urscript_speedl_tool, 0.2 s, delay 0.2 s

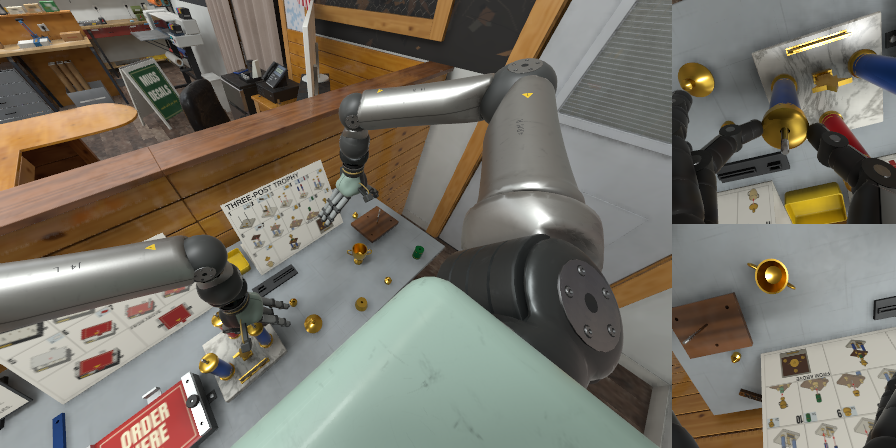R 49 519 519, 1 100 0, -85 0 -53, 126, tips 0 -101 126, 23 102 129, 0 101 130, -23 99 133. L -214 618 187, 0 100 -2, -94 -1 -33, 36, tips 0 28 144, 23 -81 144, 0 -25 146, -23 -88 140. Base. Camera 783, 0 75 66, 100 0 0

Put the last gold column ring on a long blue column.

speedl(in_tool([0.000, 0.000, 0.000, 0.00, 0.00, 0.00]), a=5) # right
rq_move(0) # right
set_thumb([0.000, 0.000, 0.000]) # right
set_index([0.000, 0.000, 0.000]) # right
set_middle([0.000, 0.000, 0.000]) # right
set_ring([0.000, 0.000, 0.000]) # right
speedl(in_tool([0.000, 0.000, 0.000, 0.00, 0.00, 0.00]), a=5) # left
rq_move(177) # left
set_thumb([0.000, 0.005, 0.000]) # left
set_index([0.000, 0.000, 0.000]) # left
set_middle([0.000, -0.005, 0.000]) # left
set_ring([0.000, 0.000, 0.000]) # left
set_base([0.000, 0.000, 0.00])
